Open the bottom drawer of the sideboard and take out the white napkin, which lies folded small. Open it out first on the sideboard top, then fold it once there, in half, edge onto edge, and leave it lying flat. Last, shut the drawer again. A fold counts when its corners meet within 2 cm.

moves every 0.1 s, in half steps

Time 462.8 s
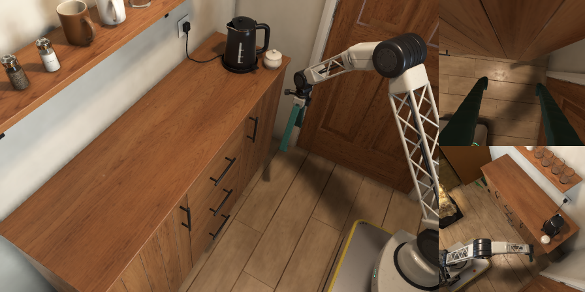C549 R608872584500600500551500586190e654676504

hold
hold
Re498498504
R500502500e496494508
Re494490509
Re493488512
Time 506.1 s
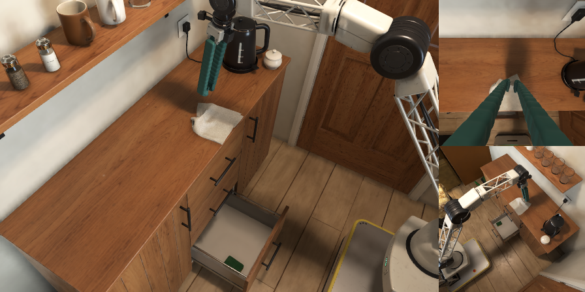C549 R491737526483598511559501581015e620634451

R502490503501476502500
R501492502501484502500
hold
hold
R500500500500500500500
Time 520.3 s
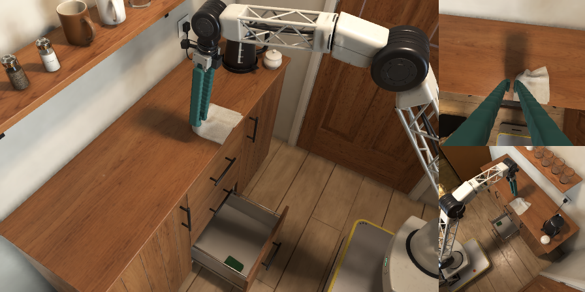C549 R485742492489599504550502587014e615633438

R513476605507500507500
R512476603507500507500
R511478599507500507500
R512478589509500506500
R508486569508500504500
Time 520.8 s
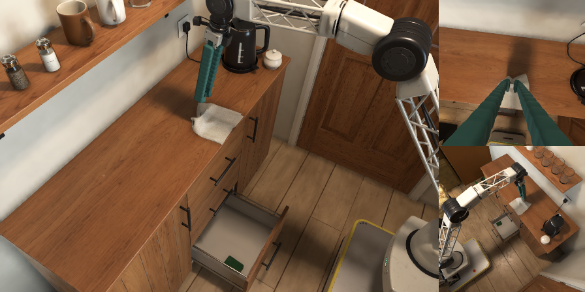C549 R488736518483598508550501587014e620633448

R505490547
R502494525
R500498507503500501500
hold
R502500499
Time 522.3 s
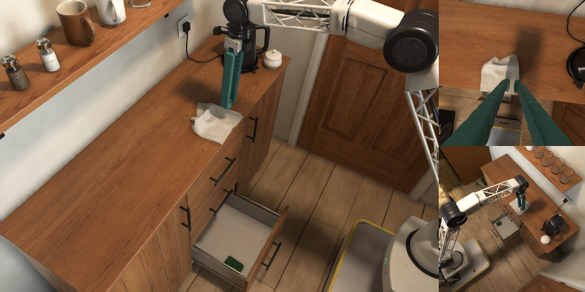C549 R516752523496600502550500587017e628630452

R554558502495502489500
R529560500
R512556499
R502544499
R500530500499500498500
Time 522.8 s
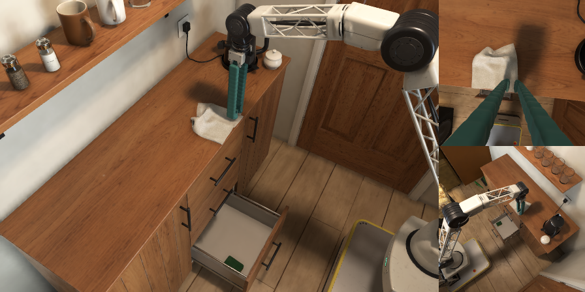C549 R522766523500600500551500586017e628631455

R500516500
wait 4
R500500500500500500491
R500500500500500500491
R500500500500500500491
hold
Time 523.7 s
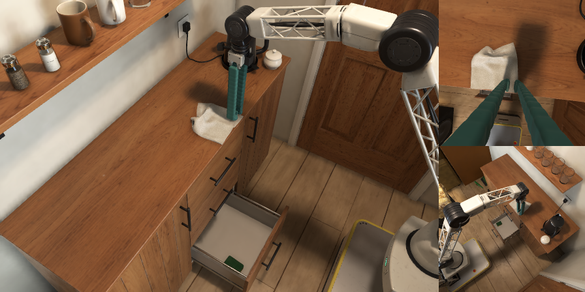C549 R522767523500600500551500586017e627632455

hold
R500500500500500500492
hold
hold
hold
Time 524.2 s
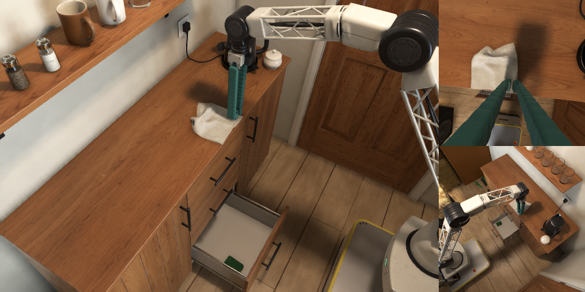C549 R522767523500600500551500586007e627632455

hold
R500500500500500500495
hold
hold
hold
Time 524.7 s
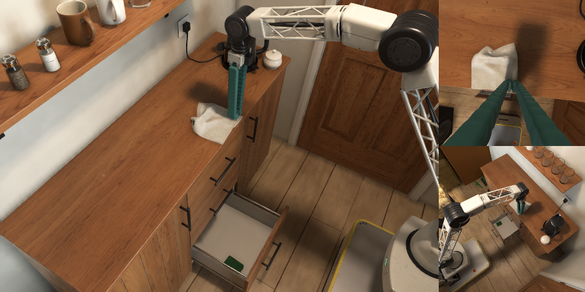C549 R522767523500600500551500586001e627632455

hold
hold
R498486497
R494468492
R488446486
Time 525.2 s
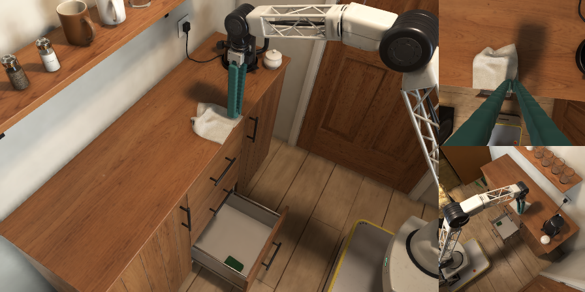C549 R521764522500600500551500586001e627631455

R484436484
R487442487
R492458491
R495478496
hold
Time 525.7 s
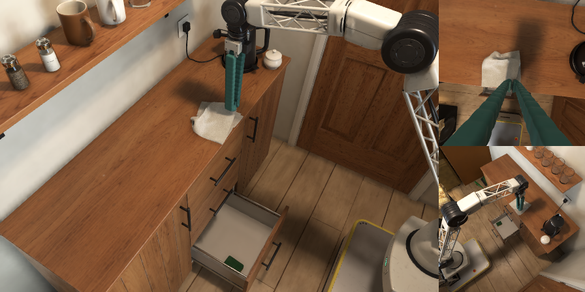C549 R518752519500600500551500586001e627630452

hold
hold
hold
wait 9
R495490489
R488480475
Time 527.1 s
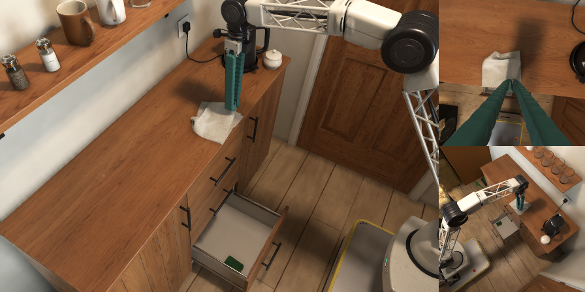C549 R518751519500600500551500586001e627630452

R478466457
R471456443
R462454427
R456460417
R452472412
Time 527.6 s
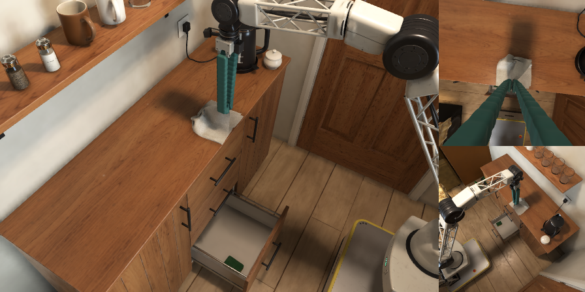C549 R509741502500600501551499586001e624629444

R450482408
R450496406
R450506408
R451518410
R452530412
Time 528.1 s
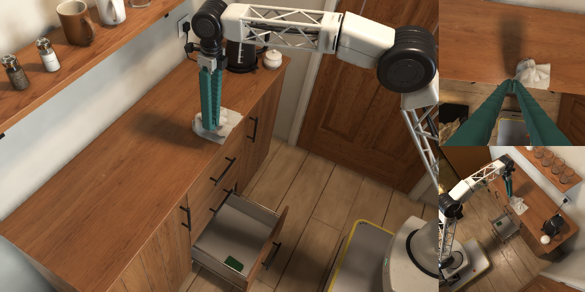C549 R496740478501600501551499586001e616631433

R455544417
R459554422
R462560427
R464560433
R470560441
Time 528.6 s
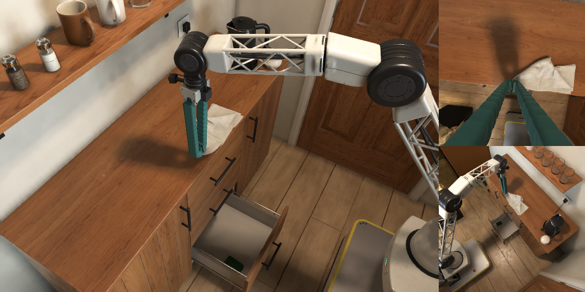C549 R486753459501600501551499586001e608635425

R471554447
R480540460
R486528473
R494514487
R498506497
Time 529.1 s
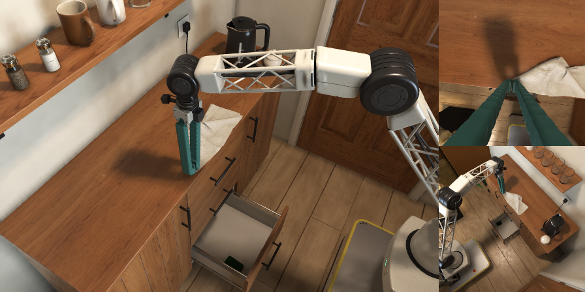C549 R480765448500600500551500586001e604638421

hold
hold
R500498500500500500515
R500494500
R500492500
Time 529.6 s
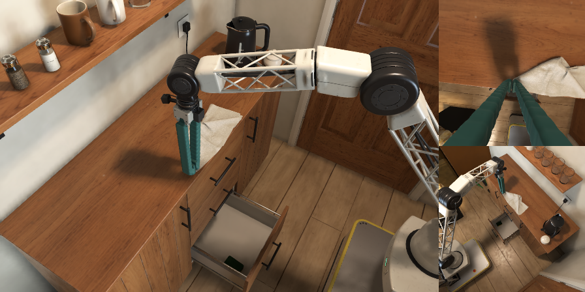C549 R480764448500600500551500586001e604638421

R500490500
R500478500
R501462504
R501442523501500502500
R500430546501500504500
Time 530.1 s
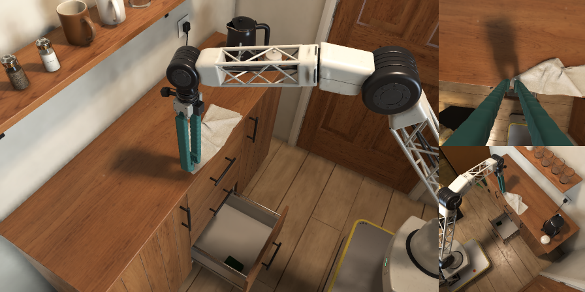C549 R480756449500600500551500586016e605637422

R497434574503498508500
R497452596504498509500
R498462608505500511500
R496460609505500511500
R497460606505500511500
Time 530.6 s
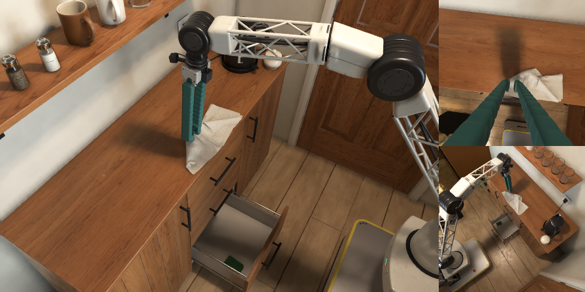C549 R479742474491600502550502587016e611635432

R498464608507498510500
R498460608510498510500
R497460606510498510500
R498462603510500510500
R497466596508500509500
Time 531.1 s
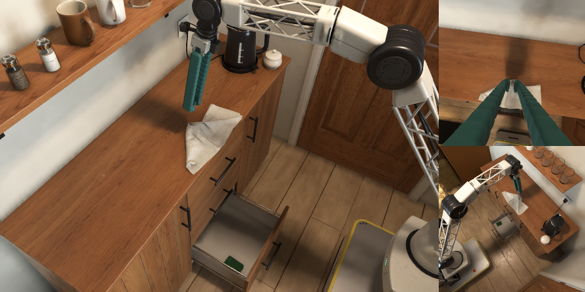C549 R479732502482598507548502587016e615635442

R497474574507500507500
R499484552506500505500
R500490524
hold
hold
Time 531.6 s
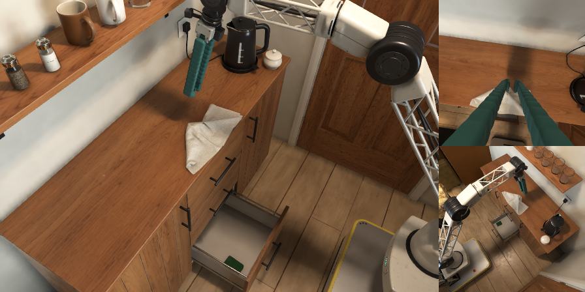C549 R478728514478597510548502588016e616635447

hold
R513508501501500497500
R529518500499500496500
R550530500497500492500
R569538502496500491500
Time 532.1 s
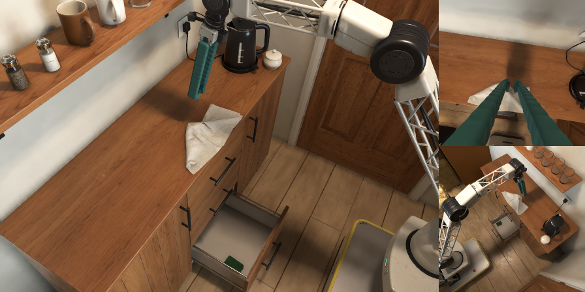C549 R484732514481598510548500588016e619633446

R580548504494502487500
R586550502494502487500
R588556501493502486500
R590552501493502486500
R589552503492502484500
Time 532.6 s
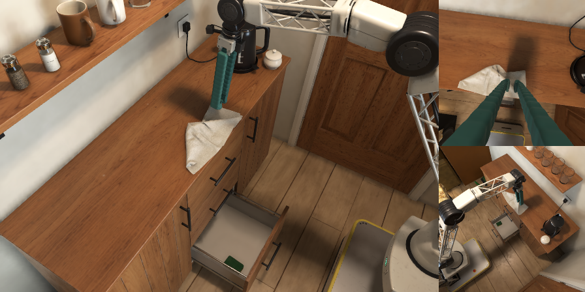C549 R507745515491599505549500587016e628628447

R585554500493502486500
R569560502494502487500
R549562501496500491500
R523562501
R507552500
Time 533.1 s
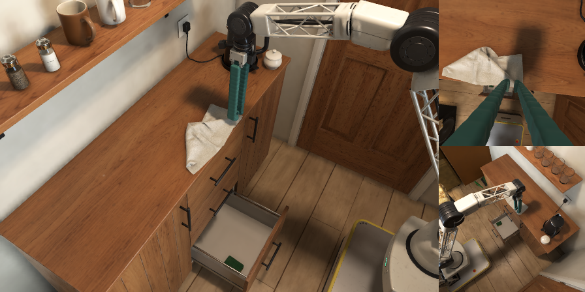C549 R522760515499600500550501587016e630627450

R500538500501500497500
R500526500
R500512500
hold
hold
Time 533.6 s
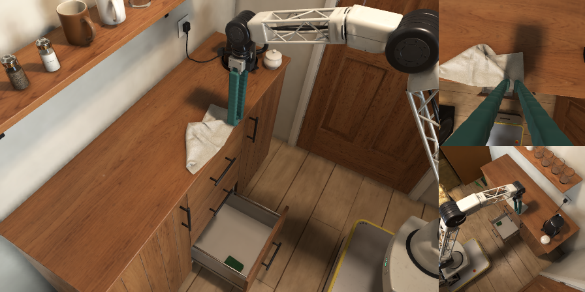C549 R522767515500600500550500587016e628629451

hold
R500500500500500500492
R500500500500500500492
R500500500500500500492
hold
R500500500500500500494
hold
